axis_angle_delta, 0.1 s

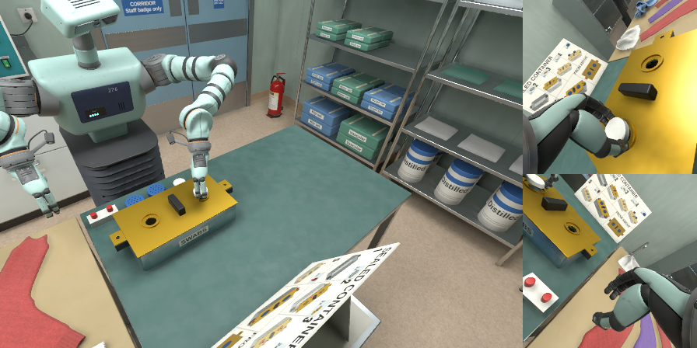R 496 -261 978, -3 0 -100, 100 1 -3, 34, tips 13 16 104, 18 63 105, 3 63 105. L 636 77 943, 0 0 -100, -90 44 0, 34, tips 14 -13 104, 17 -60 105, 3 -60 105. Base. Camera 1175 -193 1517, -55 52 -65, 65 76 6

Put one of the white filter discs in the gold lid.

right position: 0.0 0.0 0.0; gripper: 3.4; index: 0.0 0.0 0.0; middle: 0.0 0.0 0.0
left position: 0.0 0.0 -0.1; gripper: 1.9; thumb: 0.1 -1.5 -0.3; index: 0.0 0.9 -0.2; middle: 0.0 0.5 -0.1
base: 0.0 0.0 0.0
